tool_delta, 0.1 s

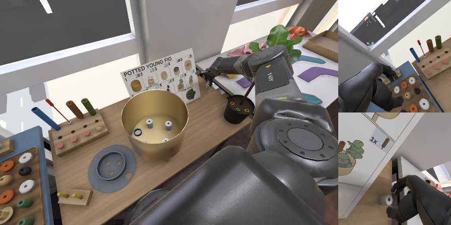R 272 616 715, 22 98 2, -11 0 99, 40, tips 15 20 124, 24 74 125, 7 75 125, -10 40 66, -21 39 59. L -546 353 128, 1 100 -1, 58 -1 -82, 46, tips 15 -17 124, 24 -77 126, 7 -77 126, -10 -40 66, -22 -39 59. Base. Head -36 52. Camera 677, 1 80 60, 100 -2 0

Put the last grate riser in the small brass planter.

R501501506500500500493t500505500i500495500m500495500l500500500 L500500500500500500499t501500500r500500500l500500499 B500500500 E500500
